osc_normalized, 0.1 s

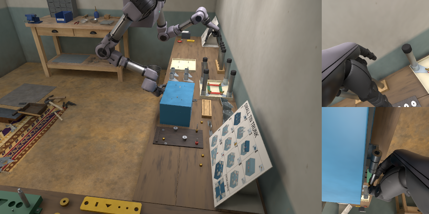R 133 -60 907, 44 90 1, -26 14 -96, 0, tips 16 35 124, 21 55 126, 5 45 62, -12 43 56, -28 40 51. L 463 357 1123, 5 0 -100, -99 -9 -5, 72, tips 15 12 123, 26 -105 124, 5 -44 75, -11 -40 66, -27 -37 60. Base. Camera 295 -1394 1623, -11 83 -55, 99 14 0

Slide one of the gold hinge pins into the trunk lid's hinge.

[0.000, 0.000, 0.000, 0.000, 0.000, 0.000, 1.00, 0.000, 0.000, 0.000, 0.000, 0.000, 0.000, 0.000, 0.000, 0.000, 0.000, 0.000, 0.000, 0.000, 0.000, 0.000, 0.000, 0.000, 0.000, 0.000, 0.000, 0.000, -0.49, 0.000, 0.000, 0.000, 0.000, 0.000, 0.000, 0.000, 0.000, 0.000, 0.000, 0.000, 0.000, 0.000, 0.000, 0.000, 0.000, 0.000, 0.000]
